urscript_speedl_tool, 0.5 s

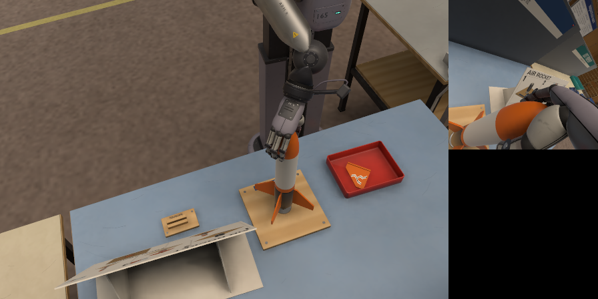R 86 714 534, 0 100 0, -56 0 -83, 63, tips 13 1 105, 17 77 106, 3 77 105, -11 77 102. Base. Camera 1780, -7 80 60, 100 8 0

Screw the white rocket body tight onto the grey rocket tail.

speedl(in_tool([-0.002, -0.003, 0.000, -0.01, 0.01, -1.62]), a=5)
rq_move(58)
set_thumb([0.000, 0.000, 0.000])
set_index([0.000, 0.000, 0.000])
set_middle([0.000, 0.000, 0.000])
set_ring([0.000, 0.000, 0.000])
set_base([0.000, 0.000, 0.000])
